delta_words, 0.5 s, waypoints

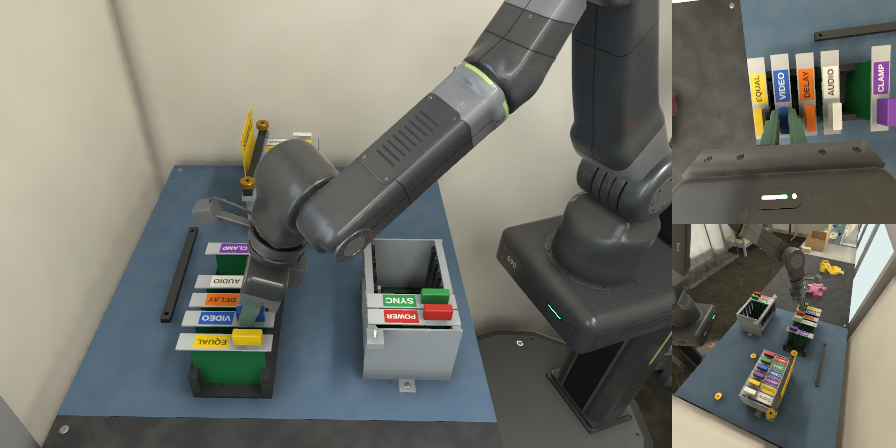R -114 522 439, -34 94 0, 1 0 100, 12. Camera 650, 0 64 77, 100 -1 0

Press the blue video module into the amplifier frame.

R right 9 up 100 away 2 tipaway 0 close 12
